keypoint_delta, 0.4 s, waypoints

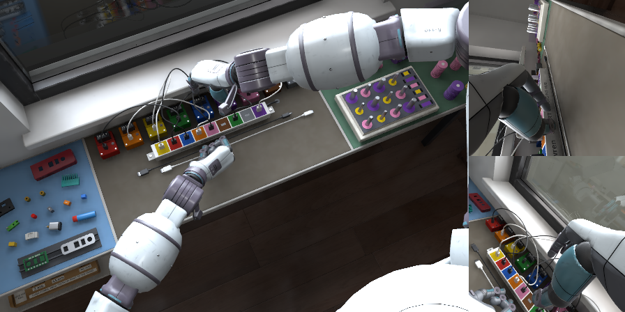R -71 1057 578, -5 100 -4, -76 -1 65, 50, tips 22 10 153, 21 106 155, 9 54 93. L -73 1267 531, -22 66 72, -90 16 -41, 7, tips 21 -39 153, 23 -78 155, 9 -54 93. Base. Camera 1299, 0 93 37, 100 0 0

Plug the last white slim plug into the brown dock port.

R495533476477498478525501524t500500500i500500500m500500500 L501503499496500499504498502t500500500i500499500m500500500 B500500500
